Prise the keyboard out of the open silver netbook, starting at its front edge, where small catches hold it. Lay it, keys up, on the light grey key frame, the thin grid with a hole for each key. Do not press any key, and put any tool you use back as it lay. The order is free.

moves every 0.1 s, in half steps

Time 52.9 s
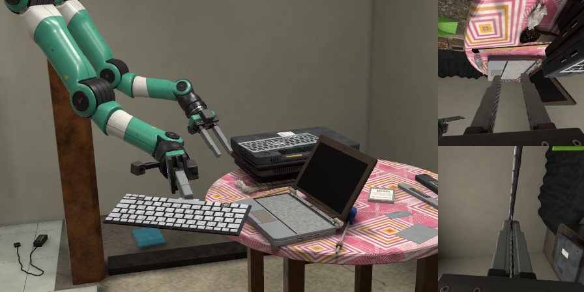C517 R485602510525512404504599513002e422569600 L499626659549563440579497561031e410572712

R500500502 B494555563
B496559566
B498563568
B501565569
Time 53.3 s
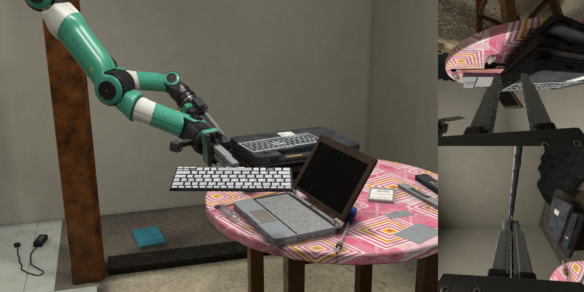C517 R510602563545512412501599514002e429569634 L492626712561563452564497577031e395572742

B505566569
B509566568
B512565565
B515563563
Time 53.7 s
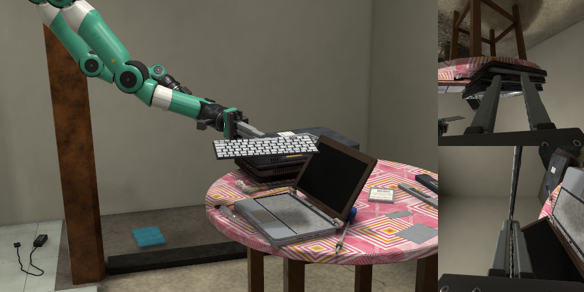C517 R527602621562512422498599514002e434569674 L479626764569563465547497588031e378572773

B517559560
B518555555
B519549550
B519543545
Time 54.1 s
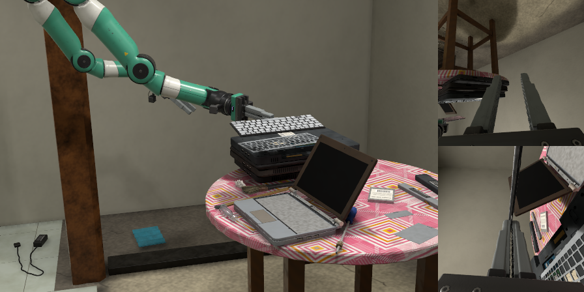C517 R535602674574512434495599513002e435569711 L464626806574563477532497595031e364572799

B518536539
B515530531
B512523524
B509516517
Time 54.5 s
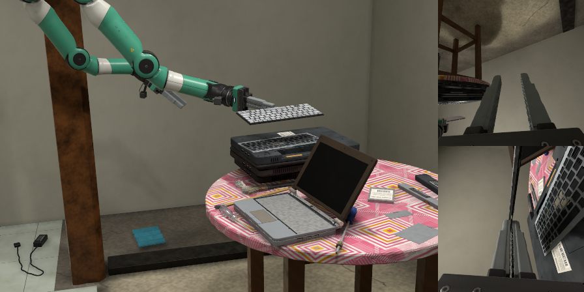C517 R538602706580512441494599513002e434569733 L454626831576563484523497597031e355572813

B505508510
hold
hold
hold
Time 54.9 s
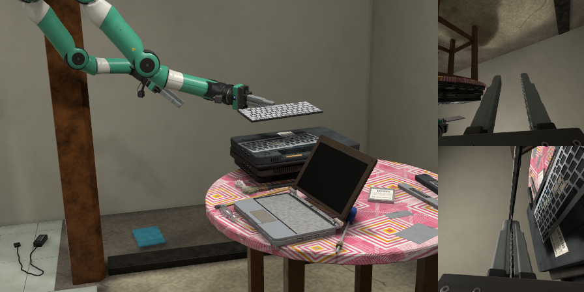C517 R538602711581512443494599513002e434569736 L453626834576563486521497598031e354572816

hold
hold
hold
R502516492510500503500
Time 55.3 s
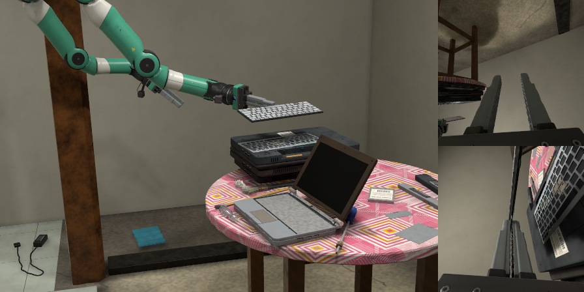C517 R538602711581512443494599513002e434569736 L453626834576563486521497598031e354572815

R502534485518500509500
R503548479526500511500
R502554480528500512500
R503556483525500513500
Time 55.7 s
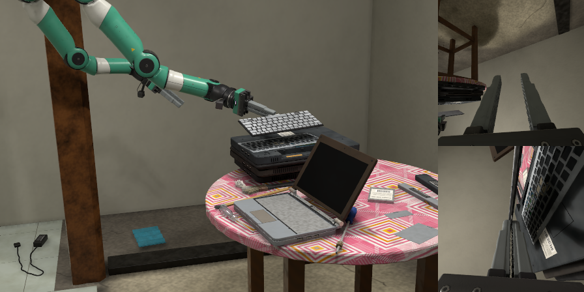C517 R539610707580525446488596527002e435569734 L453626834576563486521497598031e354572815

R502554489520500510500
R501542494512500507500
R501528498507500504540
R500514500503500502540
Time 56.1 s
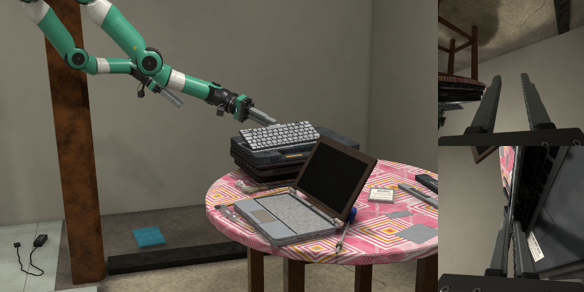C517 R539617706579532448484593534013e437567733 L453626834576563486521497598031e354572815

R500506500500500500540
hold
R500500500500500500500
hold
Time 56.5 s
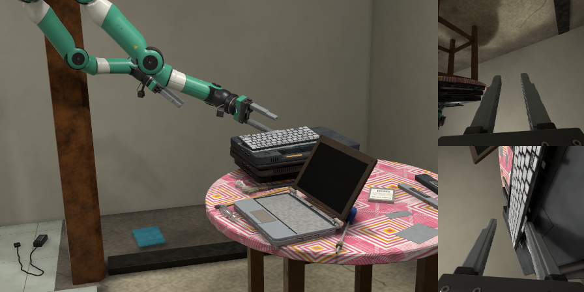C517 R539617706579532448484593534046e438566733 L453626834576563486521497598031e354572815

R501500498502500501500
R501504494515502506500
R502508492527502514500
R504510493538500518500
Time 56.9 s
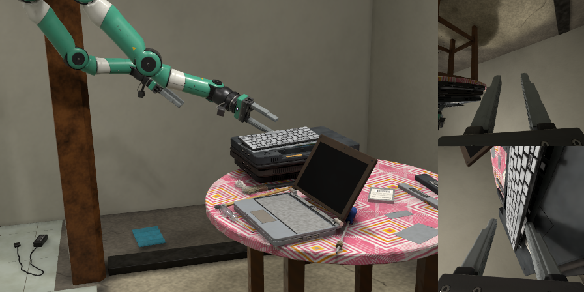C517 R539618705577541450481588543046e437567732 L453626834576563486521497598031e354572816

R503510495542498520500
R504510498543498518500
R503510499541498517500
R500508504530498513500
